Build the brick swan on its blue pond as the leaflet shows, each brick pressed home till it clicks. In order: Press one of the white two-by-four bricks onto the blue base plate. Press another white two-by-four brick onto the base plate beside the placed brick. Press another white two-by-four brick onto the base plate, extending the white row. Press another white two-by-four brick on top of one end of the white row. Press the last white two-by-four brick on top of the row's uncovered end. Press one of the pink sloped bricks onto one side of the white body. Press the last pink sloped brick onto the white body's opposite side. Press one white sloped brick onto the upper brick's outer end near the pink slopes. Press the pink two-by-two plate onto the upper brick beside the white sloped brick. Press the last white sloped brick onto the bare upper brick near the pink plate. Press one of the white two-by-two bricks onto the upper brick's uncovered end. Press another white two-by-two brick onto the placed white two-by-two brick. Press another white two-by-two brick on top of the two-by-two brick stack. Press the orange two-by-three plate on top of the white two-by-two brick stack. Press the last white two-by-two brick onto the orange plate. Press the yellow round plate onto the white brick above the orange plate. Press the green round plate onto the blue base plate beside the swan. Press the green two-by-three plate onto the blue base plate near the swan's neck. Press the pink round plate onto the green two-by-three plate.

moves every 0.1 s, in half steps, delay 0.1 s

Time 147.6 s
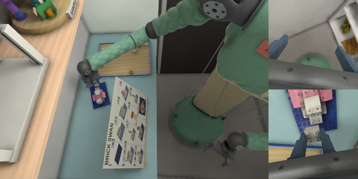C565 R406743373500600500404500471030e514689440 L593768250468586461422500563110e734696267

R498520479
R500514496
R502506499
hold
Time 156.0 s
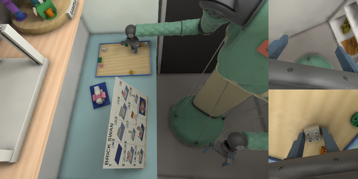C565 R475759455500600500440500580040e599694444 L593768250468586461422500563110e734696267

R500502500
R500502500500500500460
hold
hold
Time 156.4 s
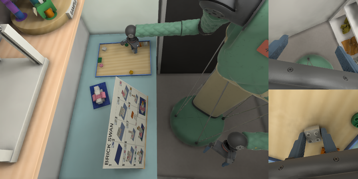C565 R475759455500600500440500580031e599694444 L593768250468586461422500563110e734696267

hold
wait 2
R500486500
R496470495500502500500
R479466474500504500500
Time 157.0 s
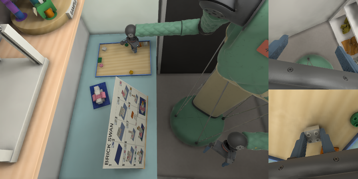C565 R475757455500600500440500580030e599694444 L593768250468586461422500563110e734696267

R461470449500506500500e464520484
R444476429500508500500e447530476
R435476418500510500500e435534472
R431480413500510500500e429536468
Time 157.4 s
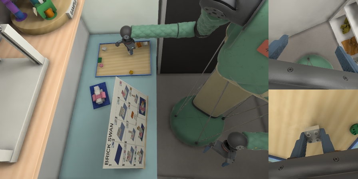C565 R466751444500600500444500583030e593697441 L593768250468586461422500563110e734696267

R433482412500510500500e426534465
R431482411500510500500e423532462
R431482411500510500500e423530457
R431482411500510500500
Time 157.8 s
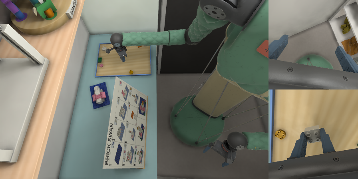C565 R451746426500600500450500587030e578704434 L593768250468586461422500563110e734696267

R433484412500510500500
R432486415500510500500
R432486415500510500500
R433486412498510501500
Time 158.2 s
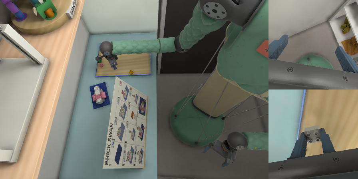C565 R437743407500600501457500590030e561709425 L593768250468586461422500563110e734696267

R433486411498510501500e421516436
R431486411500510500500e420514433
R431488413500510500500
R433490412501510502500
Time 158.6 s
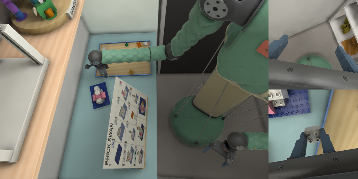C565 R422740388501600500464500593030e544713412 L593768250468586461422500563110e734696267

R437492417501510502500
R443496426500510500500
R453502441
R472512462498504501500
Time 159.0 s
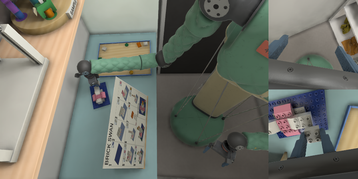C565 R409739372501600501471500596030e529713400 L593768250468586461422500563110e734696267

R488518481
R499516496
hold
hold
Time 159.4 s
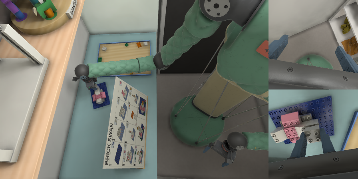C565 R406742368501600500472500596030e525713396 L593768250468586461422500563110e734696267

hold
hold
hold
R505498502
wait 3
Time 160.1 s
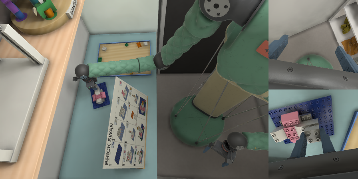C565 R406742368501600500472500596030e525713396 L593768250468586461422500563110e734696267

R501506502
R501510502
R501512502
R503510501
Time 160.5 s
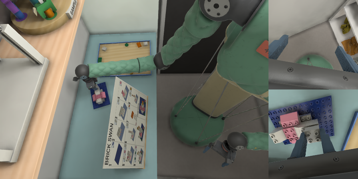C565 R406743368501600500472500596030e525713396 L593768250468586461422500563110e734696267

R502510499
R504514499
R504520499
R504524500
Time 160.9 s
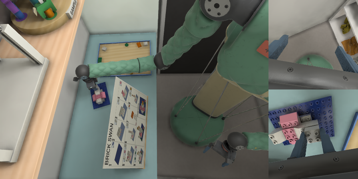C565 R406743368500600500472500596030e526713396 L593768250468586461422499563110e734696267

R504530500
R504534500
hold
hold
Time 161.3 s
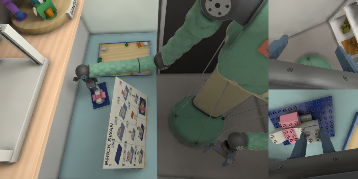C565 R406745368500600499472501596030e525713396 L594768250468586461422499563110e734696267

R503516501502500499500
R503506501
R503498501
R503492501
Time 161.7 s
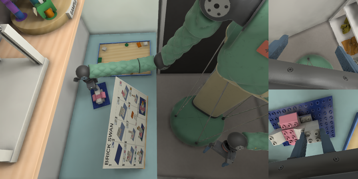C565 R406745368500600500472500596030e526713396 L593768250468586461422500563110e734696267

hold
hold
hold
R503504501
R503508501500500500510
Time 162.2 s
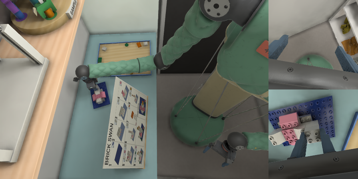C565 R406744368500600501472500596030e526713396 L593768250468586461422500563110e734696267

R502506499
R502504499
hold
R503498501
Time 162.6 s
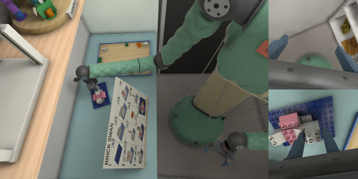C565 R406745368501600501472500596040e526713396 L593768250468586461422500563110e734696267

R503482501
R504468505
R519462521500502500500
R538466541
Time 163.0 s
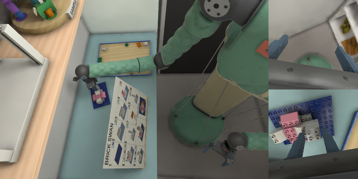C565 R406742368501600501472500596040e525713396 L593768250468586461422500563110e734696267

R559480563500504500500
R573492576498506501500e575510537
R579502585500506500500e581508537
R578504588500506500500
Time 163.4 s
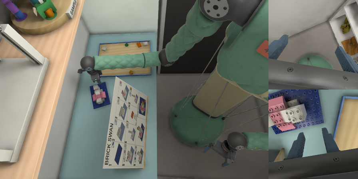C565 R417737380500600500475500597040e536714403 L593768250468586461422500563110e734696267

R579508587500506500500
R579508587500506500500
R579508587502506499500
R579510585500506500500
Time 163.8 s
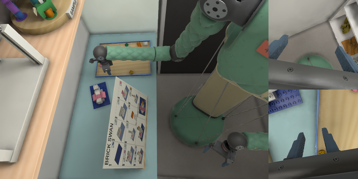C565 R433738398500600500479500598040e554714412 L593768250468586461422500563110e734696267

R579510587500506500500
R579512587500506500500
R576512584500506500500e580486524
R579514587502506499500e582484522
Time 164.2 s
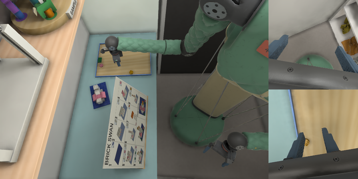C565 R450739416500600500483500599040e572712419 L593768250468586461422499563110e734696267

R578512583502506499500e577480521
R579512587500506500500e577478521
R577514586500506500500e574476518
R577516586e573476516
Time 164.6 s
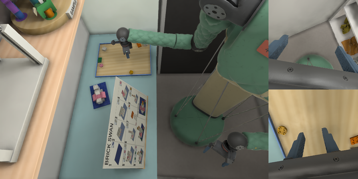C565 R466742435500600500488500599040e589708423 L593768250468586461422499563110e734696267

R577516586500504500500
R579518585500506500500
R579518585500508500500
R572518579500506500500
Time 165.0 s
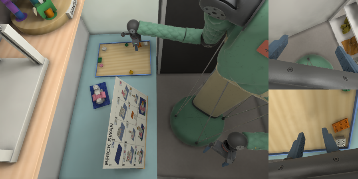C565 R483745453500600500491500600040e604702427 L593768250468586461422499563110e734696267

R565518573500504500500
R555520562502504499500e537482502
R537520539
R521520522
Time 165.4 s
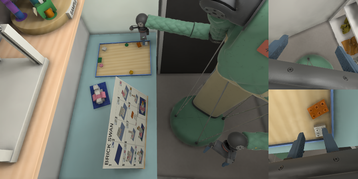C565 R496748468500600500495500600040e615697429 L594768250468586461422499563110e734696267

R509514512
hold
hold
hold
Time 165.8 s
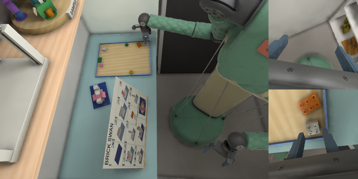C565 R499751472500600501495499600040e617696428 L593768250468586461422499563110e734696267

hold
hold
R497504497
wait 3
R500512500
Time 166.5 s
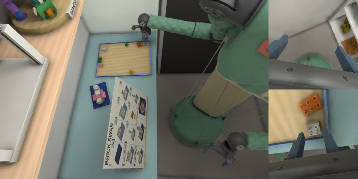C565 R499751471500600501495499600040e616697428 L593768250468586461422499563110e734696267

R500524500
R499532498
R499534498
R500528500
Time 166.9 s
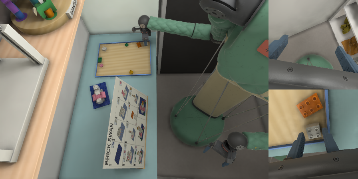C565 R499756471500600501495499600040e616697428 L593768250468586461422499563110e734696267

R500520500
R500512500
hold
hold
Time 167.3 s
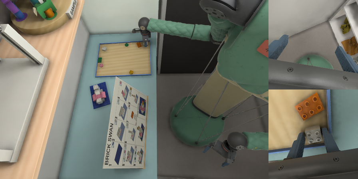C565 R499759471500600501495499600040e616698427 L593768250468586461422499563110e734696267

R500502500498502501460
hold
R500502500500500500500
hold
hold
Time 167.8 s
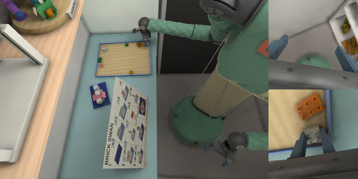C565 R499759471500600500496500600030e615698427 L593768250468586461422499563110e734696267

hold
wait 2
R499484498
R494470491
R476466473500498500500e485506500
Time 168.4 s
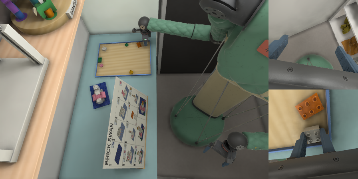C565 R498757471500600500496500600030e616698427 L593768250468586461422500563110e734696267

R454472449500496500500e470516495
R436476431500496500500e454522492
R429478423500496500500e445524492
R427480417499494498500e440526489
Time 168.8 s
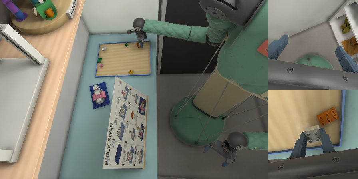C565 R488751460500600500494500600030e610700426 L593768250468586461422500563110e734696267

R424480416500494500500
R422480412500494500500
R423482414500494500500
R424484416498494501500
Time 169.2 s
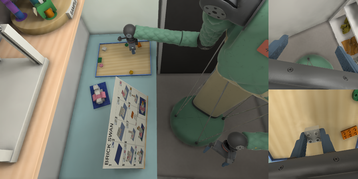C565 R472746442500600501489499599030e597705424 L593768250468586461422500563110e734696267

R425484418498494501500
R426482415e421524475
R426484415500496500500e420522471
R427484417500494500500e418518472
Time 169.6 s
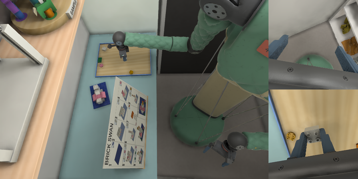C565 R456742424500600500486500599030e581710421 L593768250468586461422500563110e734696267

R424484416500494500500
R427486417500494500500
R423484414498494501500
R423486414498494501500
